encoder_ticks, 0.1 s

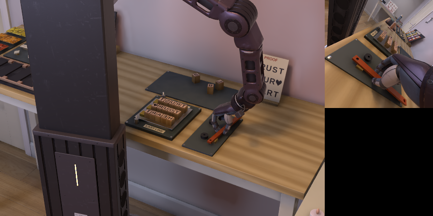R joints -17 68 -59 64 -8 42 20, 109 -407 844, 0 0 -100, 33 94 0, 10, tips 13 28 104, 19 51 105, 5 50 106, -9 34 52, -18 33 47. Torso joints 898. Base. Camera -1359 -616 1858, 81 23 -53, 27 -96 -1
1857,2825,1382,2775,1955,2525,2275,10,13,28,104,19,51,105,5,50,106,-9,34,52,-18,33,47,898,0,0,2048

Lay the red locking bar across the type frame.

1856,2826,1382,2775,1956,2525,2274,0,14,42,100,18,44,103,5,42,103,-9,34,51,-17,33,46,898,0,0,2048
